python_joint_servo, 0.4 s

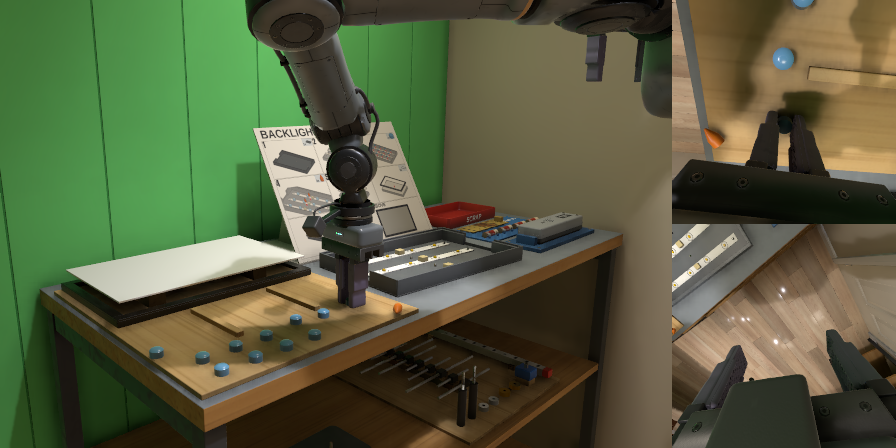R joints 149 20 -114 128 -52 43 -159, 318 -55 369, 0 0 -100, 0 -100 0, 94. L joints 79 83 -110 116 -62 -14 50, 312 437 21, 0 0 -100, 94 35 0, 17. Torso joints 603. Base. Camera -516 736 342, 93 -31 -22, -31 -95 0
right.servo_j([2.609, 0.342, -1.986, 2.231, -0.912, 0.744, -2.775])
right.gripper.move(0.094)
left.servo_j([1.370, 1.455, -1.914, 2.028, -1.083, -0.249, 0.871])
left.gripper.move(0.017)
torso.move(0.603)
base.move(0.000, 0.000, 0.000)

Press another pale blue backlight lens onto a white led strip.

left.servo_j([1.390, 1.469, -1.894, 2.047, -1.122, -0.239, 0.883])
left.gripper.move(0.000)
